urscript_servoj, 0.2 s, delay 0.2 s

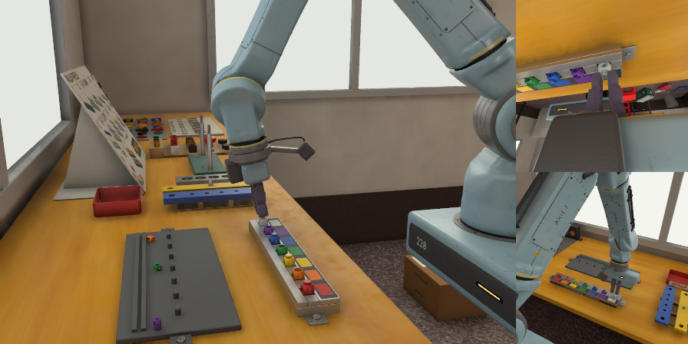R joints 19 35 5 119 -20 43 -18, 448 -114 49, -19 0 -98, 0 -100 0, 8. Torso joints 450. Base. Camera 626 693 321, -20 -95 -24, -98 21 -1
servoj([0.3251, 0.6083, 0.0787, 2.0812, -0.3443, 0.7460, -0.3215])
rq_move(227)
set_torso([0.450])
set_base([0.000, 0.000, 0.0000])

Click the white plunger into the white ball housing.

servoj([0.3777, 0.5622, 0.1092, 2.2117, -0.2521, 0.4332, -0.2642])
rq_move(255)
